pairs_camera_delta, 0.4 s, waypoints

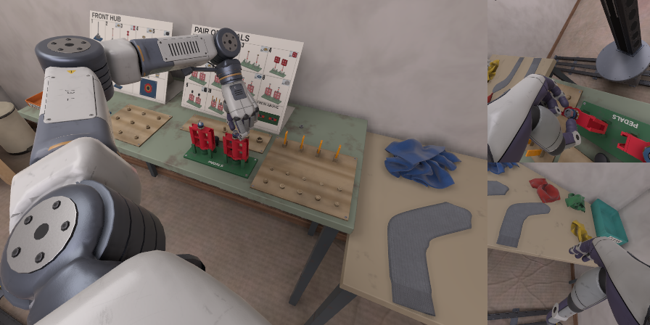R 574 304 96, 0 70 72, 74 -49 47, 96, tips 15 -12 123, 21 106 124, 4 106 125, -13 107 122, -28 104 102. L -20 -78 665, -1 69 72, -45 -64 62, 11, tips 17 -29 107, 17 -66 108, 7 -43 74, -10 -40 66, -21 -39 59. Base. Head 47 46. Camera 536, 0 -70 -72

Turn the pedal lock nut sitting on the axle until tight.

R: position x=+0 y=+0 z=+0 rotation rx=-0.1 ry=+0.1 rz=+0.0 | L: position x=-2 y=-1 z=+1 rotation rx=+0.3 ry=-34.9 rz=-36.7 grip=+1 thumb thumb_x=+1 thumb_y=+0 thumb_z=+0 index index_x=+0 index_y=+0 index_z=+0 middle middle_x=+0 middle_y=+0 middle_z=+0 ring ring_x=+0 ring_y=+0 ring_z=+0 little little_x=+1 little_y=+0 little_z=+0 | base forward=+0 left=+0 turn_left=+0.0
